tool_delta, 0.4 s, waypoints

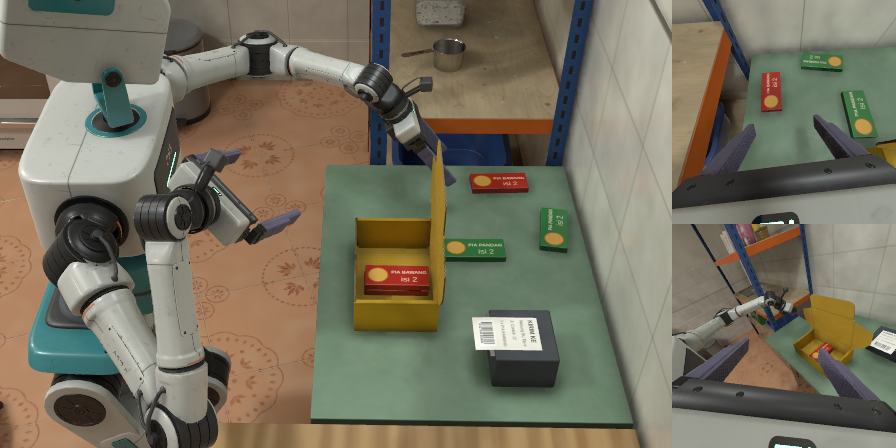R -129 872 1097, 43 43 79, 69 41 -60, 128. L 217 1151 1522, 60 80 2, 8 -3 -100, 108. Base. Camera 2083, -1 66 76, 100 1 0

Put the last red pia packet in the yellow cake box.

R500500500500500500500 L561491580513510490500 B500500500
